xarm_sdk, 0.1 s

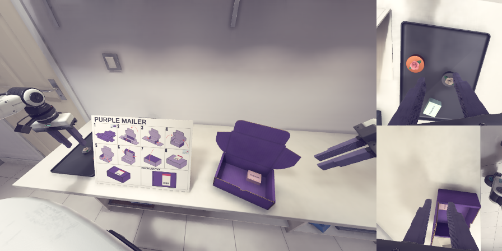R 590 -257 190, 0 44 -90, -100 1 1, 30. L 294 698 117, 12 7 -99, -59 81 -1, 52. Base. Head 26 38. Camera 147 38 557, 71 35 -62, 44 -90 0
right.set_servo_cartesian([590.3, -256.8, 189.9, 179.4, 26.0, -90.9])
right.set_gripper_position(200)
left.set_servo_cartesian([293.5, 697.5, 117.2, -179.4, 8.1, -143.9])
left.set_gripper_position(344)
base.move(0.0, 0.0, 0.0)
head.move(26.0, 38.1)

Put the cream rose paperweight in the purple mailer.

right.set_servo_cartesian([590.4, -256.8, 190.0, 179.4, 26.0, -90.9])
left.set_servo_cartesian([318.6, 735.9, 91.4, -179.9, 9.6, -142.8])
base.move(-0.1, 0.0, 0.0)
